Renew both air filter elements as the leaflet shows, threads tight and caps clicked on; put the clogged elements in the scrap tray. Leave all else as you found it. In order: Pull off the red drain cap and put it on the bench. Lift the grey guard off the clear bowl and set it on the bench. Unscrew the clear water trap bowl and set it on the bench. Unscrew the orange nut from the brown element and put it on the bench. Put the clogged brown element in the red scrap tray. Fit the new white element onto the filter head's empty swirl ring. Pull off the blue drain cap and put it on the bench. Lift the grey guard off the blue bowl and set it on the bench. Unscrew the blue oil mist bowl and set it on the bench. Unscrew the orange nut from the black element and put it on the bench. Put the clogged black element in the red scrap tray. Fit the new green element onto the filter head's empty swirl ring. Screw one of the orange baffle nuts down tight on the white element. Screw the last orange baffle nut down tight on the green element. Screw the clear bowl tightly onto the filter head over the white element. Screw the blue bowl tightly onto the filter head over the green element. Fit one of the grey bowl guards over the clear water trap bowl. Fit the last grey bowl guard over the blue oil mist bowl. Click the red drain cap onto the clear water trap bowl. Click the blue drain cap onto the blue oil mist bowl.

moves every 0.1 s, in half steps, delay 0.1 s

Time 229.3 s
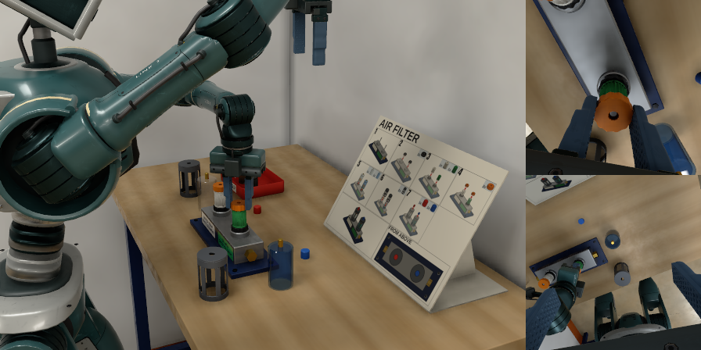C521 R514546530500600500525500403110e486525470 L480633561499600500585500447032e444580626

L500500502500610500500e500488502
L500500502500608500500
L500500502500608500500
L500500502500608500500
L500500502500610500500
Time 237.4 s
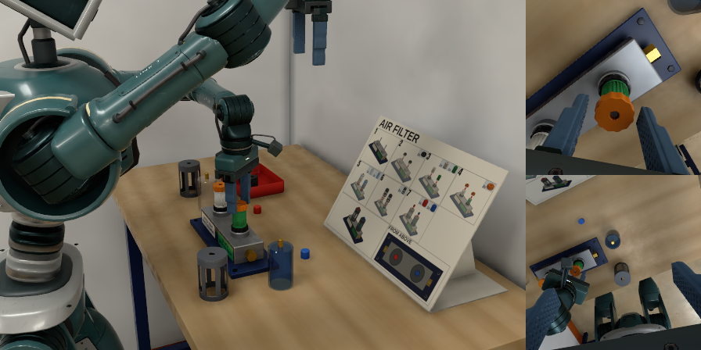C521 R514546531499600500525500403110e486525470 L480633561500600500456500410048e444577627

L500478500500450500500
L495468507500420500500e495480507
L493462519500400500533
L484468545500392500500
L473480568498392500500
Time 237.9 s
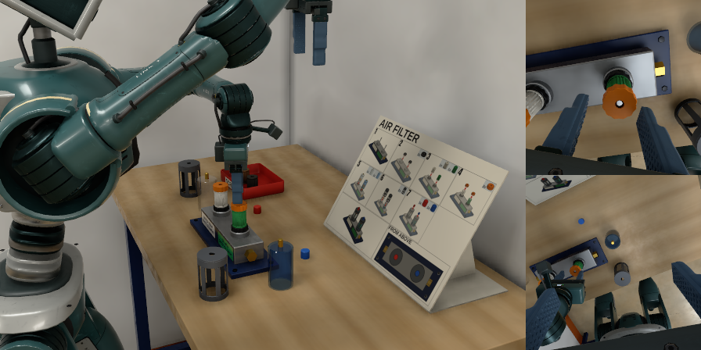C521 R514546530499600500525500403110e486525470 L479626564500600501522500402056e440573631

L467488585498392500500
L466494591500392500500
L466500591500390500500
L464506592500392502500
L464508592500392502500
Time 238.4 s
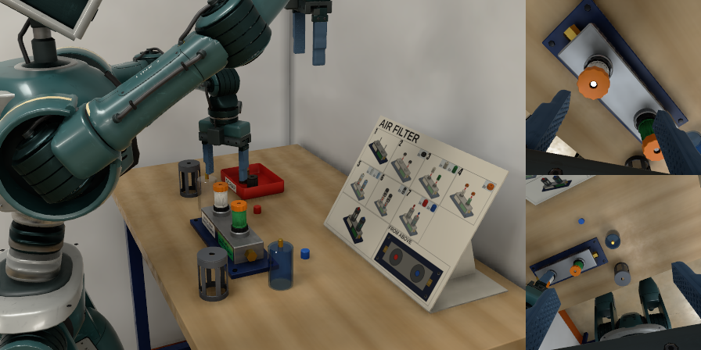C521 R514546531499600500525500403110e486525470 L470624588500600500595500470081e414572642

L464508594502392500500
L464512592502392500500
L466514589500392500500
L469516583500390500500
L472516575500392500500
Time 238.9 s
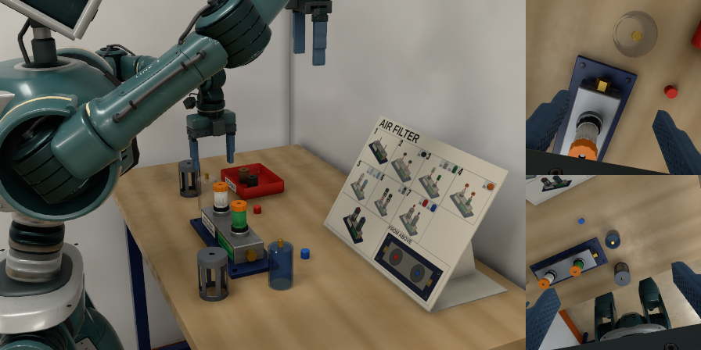C521 R514546531499600500525500403110e486525470 L459627615500600500567500574081e390570644

L478514558500392502500
L484512543500394502500
L489510526502412500500
L494508513502436500500
L499504506500464500500
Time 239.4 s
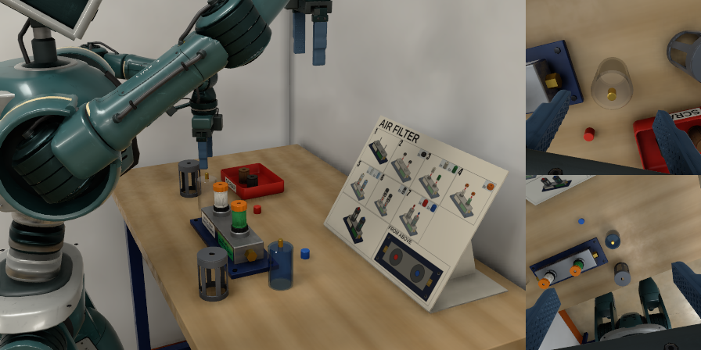C521 R514546531499600500525500403110e486525470 L455630626500600500486500599081e383568643

L500502502
hold
hold
L501514496500502500486
L503530492
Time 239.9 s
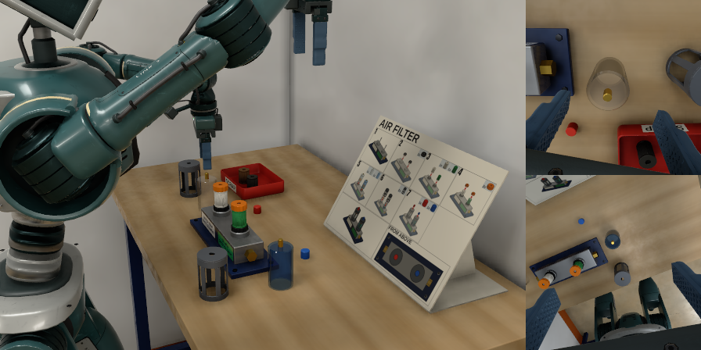C521 R514546531499600500525500403110e486525470 L455631626500600500481500598081e383569643

L503542492
L503550494
L501552494
L500548498
L500534500
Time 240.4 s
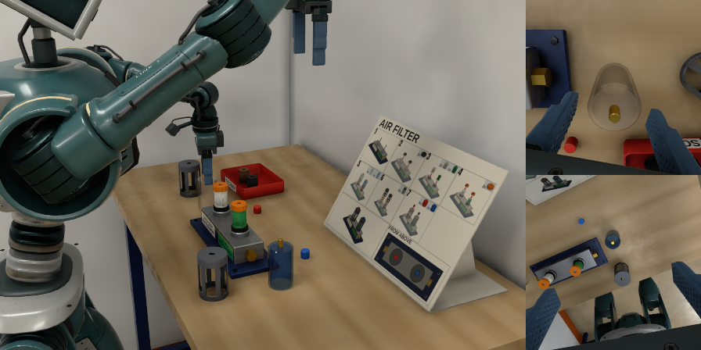C521 R514546531500600500525500403110e486525470 L456645624500600499481500598067e386571644

L500522500
L500510500
hold
hold
L500500500500500500460
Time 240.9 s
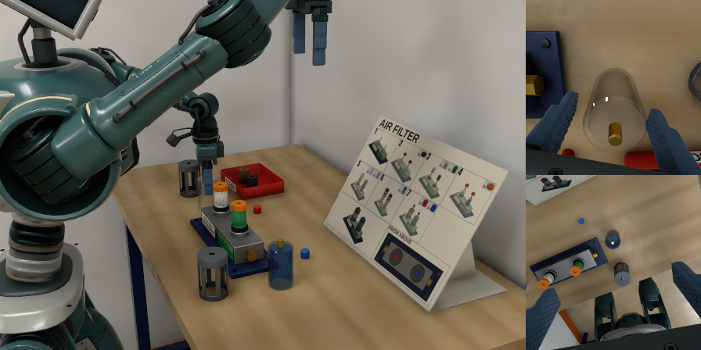C521 R514546531499600500525500403110e486525470 L456648624500600499481501598067e387572644

L500500500500500500460
L500500500500500500460
L500500500500500500460
L500500500500500500490
L500500500500500500490
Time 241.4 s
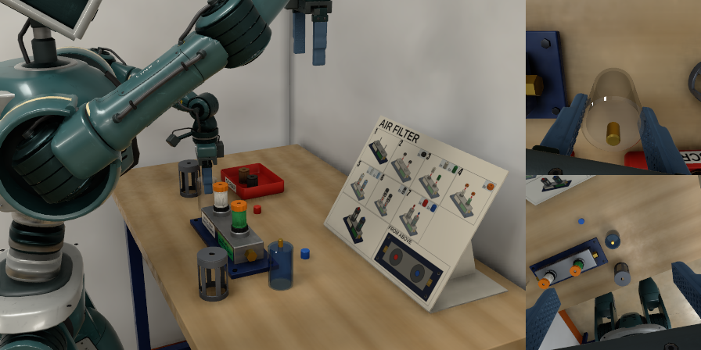C521 R514546531499600500525500403110e486525470 L456648624500600499481501598050e387572644

L500500500500500500490
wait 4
L500482500502486500500
L501460496502472500500
L507430479500458500500
L515408460500448500500
L519398445500444502500
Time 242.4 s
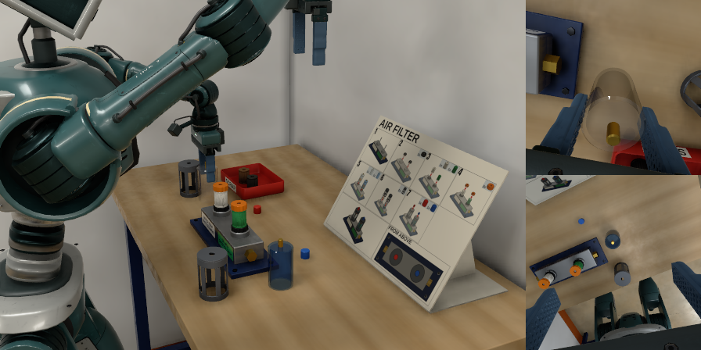C521 R514546531499600500525500403110e486525470 L458631618500600500448500586050e387570644

L523398434500444502500
L526402426500442500500
L527410418500442500500
L528426413500444500500e598492493
L529452417500444500500e591490489
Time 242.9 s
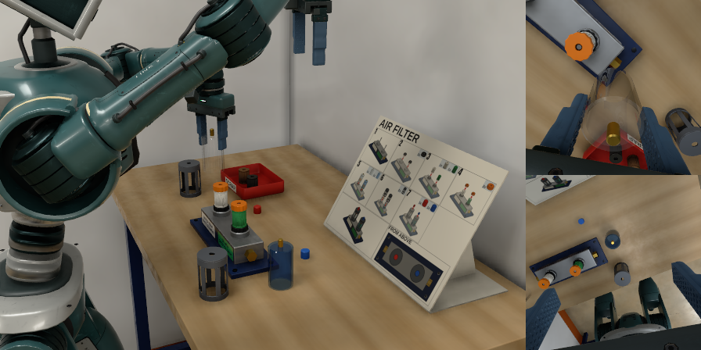C521 R514546531500600500525500403110e486525470 L465607597500600501412499547050e407570644

L522500436498442500500
L514542458498442500500
L505568479498442500500
L501574494500442500500
L500570500500444500500
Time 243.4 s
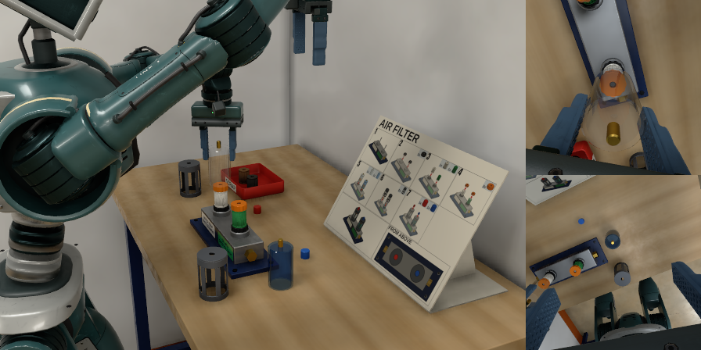C521 R514546531500600500525500403110e486525470 L467621589499600500400499493050e416574642

L500562500500446498500
L500546500500454498500
L500528500500466500500
L500512500500482500500
hold
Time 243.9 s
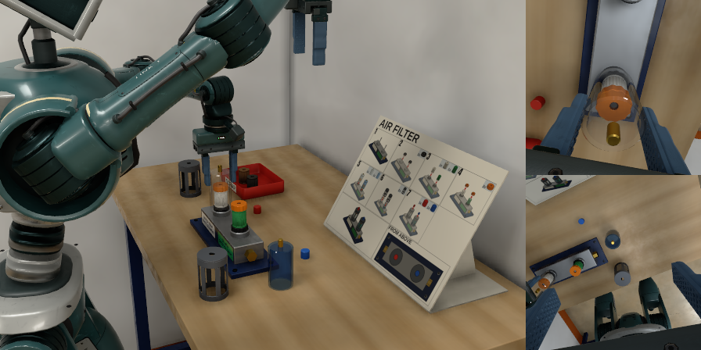C521 R514546531499600500525500403110e486525470 L468630589500600500407500462050e415578641

hold
L500500500500500500500
L500504498
L500506498
L500508498
L500510500
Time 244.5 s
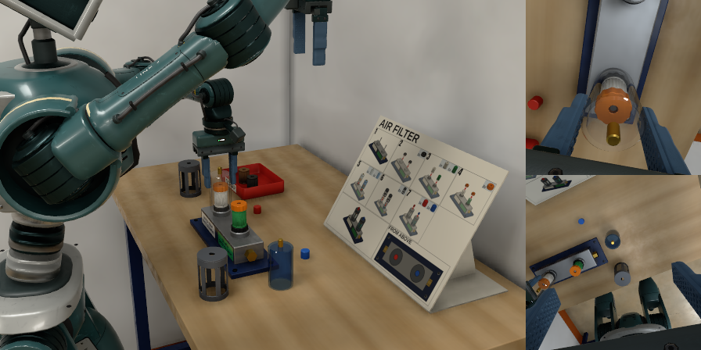C521 R514546531499600500525500403110e486525470 L468631588500600500407500462050e415578641

L500510500
L500508500
L500508500
L500510500
L500500500
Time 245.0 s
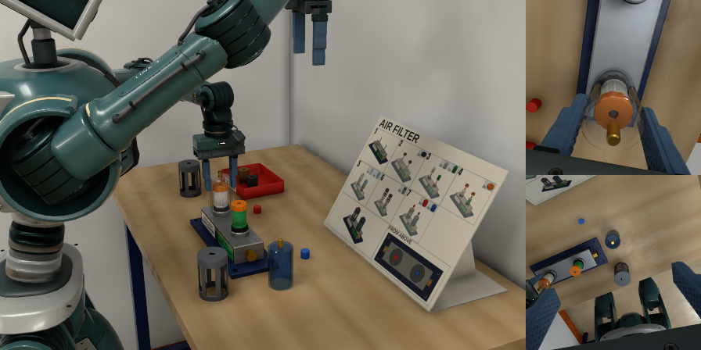C521 R514546530500600500525500403110e486525470 L468632588500600500407500462050e415579641

hold
hold
hold
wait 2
L500500500500504500500
L500500500500526500500
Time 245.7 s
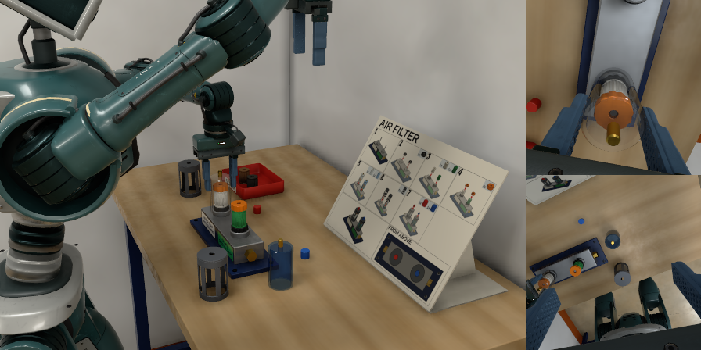C521 R514546531499600500525500403110e486525470 L468632588500600500407500463050e415579641

L500500500500554500500
L500500500500582500500
L500500500500602500500
L500500500500612500500
L500500500500614500500
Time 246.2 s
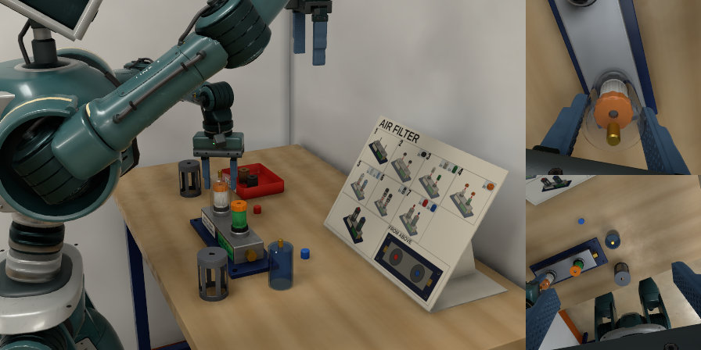C521 R514546531499600500525500403110e486525470 L468633588500600500405500531050e415579641

L500500500500612500500e502492500
L500500500500614500500
L500500500500614500500
L500500500500614500500
L500500500500614500500
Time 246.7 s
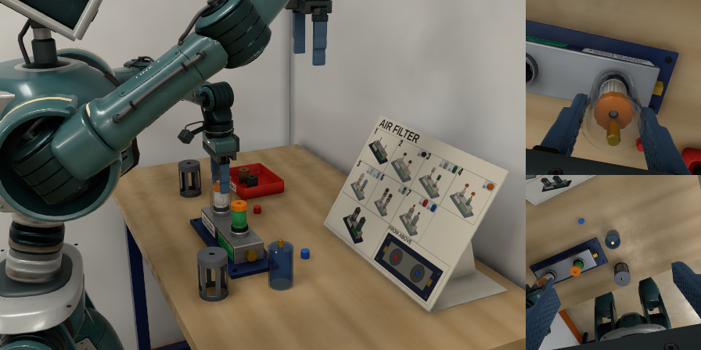C521 R514546531499600500525500403110e486525470 L468633588500600500493500600050e415578641

L500500500500612500500e502492500
L500500500500612500500
L500502500500614500500
L500502500500614500500
L500502500500614500500
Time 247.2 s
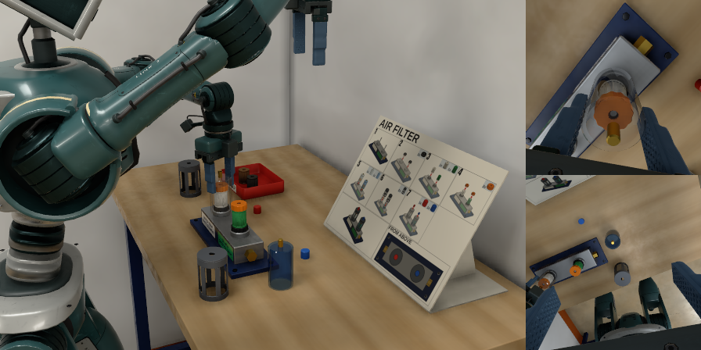C521 R514546530500600500525500403110e486525470 L468633588500600500578500562050e415577642

L500502500500614500500
L500502500500614500500e502494500
L500502500500614500500
L500502500500614500500
L500502500500612500500
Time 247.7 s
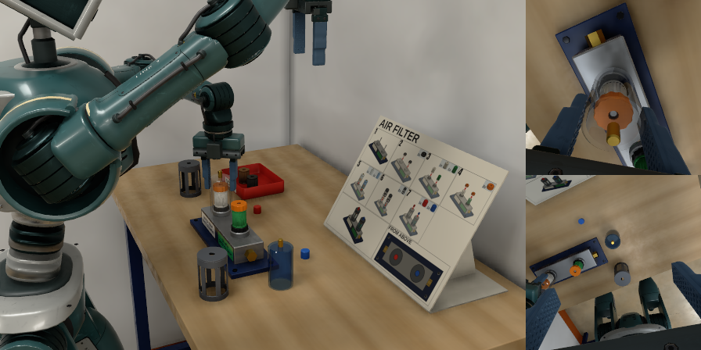C521 R514546531499600500525500403110e486525470 L468633588500600500586500450050e415576642

L500502500500612500500
L500502500500614500500e502494500
L500502500500614500500
L500502500500614500500
L500502500500610500500
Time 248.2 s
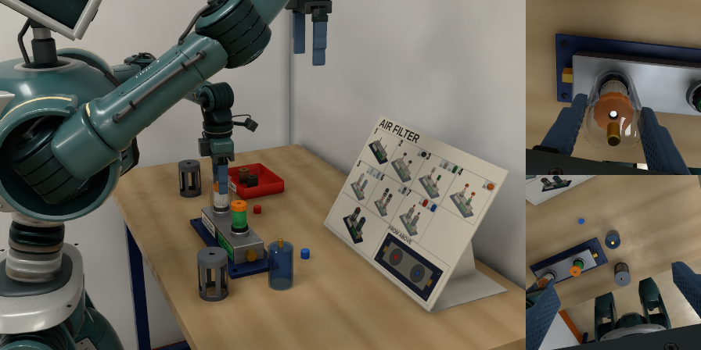C521 R514546531499600500525500403110e486525470 L468633588500600500497500400050e415575642

L500502500500592500500
L500502500500566500514
L500502500500512500510
L500502500500458500500e502494500
L502500500500418500500
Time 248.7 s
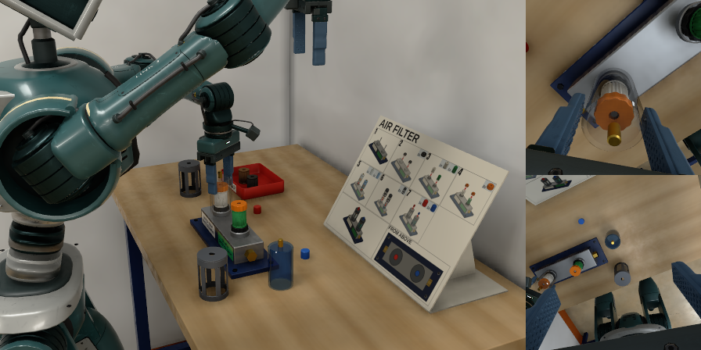C521 R514546531499600500525500403110e486525470 L468633588500600500459500409060e415575642

L502498500500394500500
L500500500500386500500
L500500500502384500500
L500500500500384500500
L500500500500384498500
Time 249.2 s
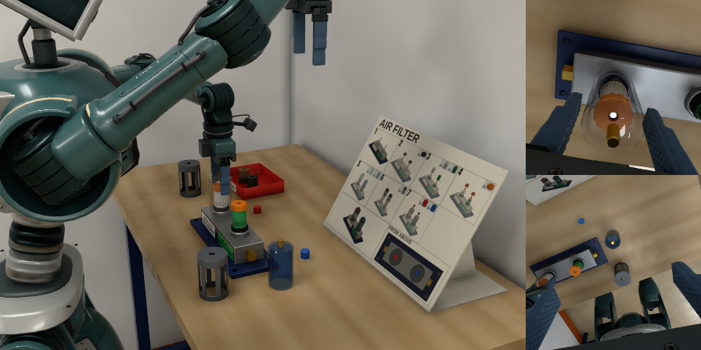C521 R514546531500600500525500403110e486525470 L468633588499600500564500423060e415576642

L500500500500384500500e500498500
L500500500500384500500
L500500500500384500500
L500500500500386500500
L500500500500386500500
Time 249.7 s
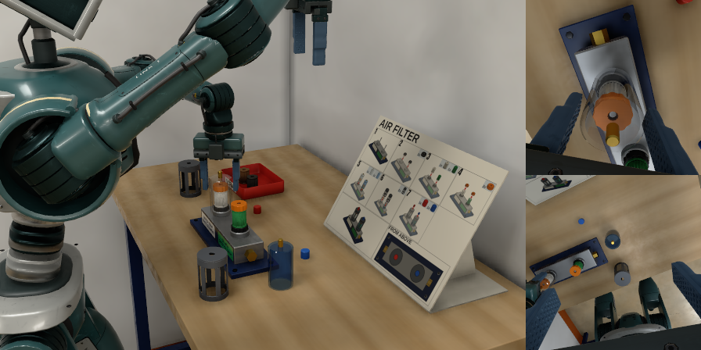C521 R514546531499600500525500403110e486525470 L468633588499600500597501522060e415577641

L500500500500384500500e500498500
L500500500500384500500
L500500500502384500500
L500500500502384500500
L500500500500386500500
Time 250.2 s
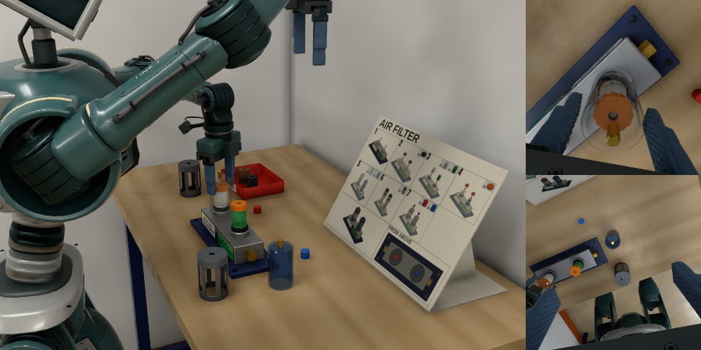C521 R514546531499600500525500403110e486525470 L468633588500600500524500597060e415578641

L500500500500386500500
L500500500500388500500e500498500
L500500500500406500500
L500500500500434500460
L500500500500488500460
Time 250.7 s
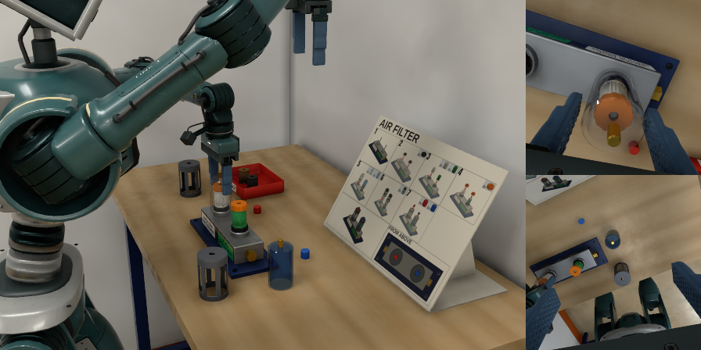C521 R514546531500600500525500403110e486525470 L468633588499600500441500581060e415578641

L500500500500542500460
L500500500500584500460
L500500500500606500490
L500500500500614500490
L500500500500616500490e500490502
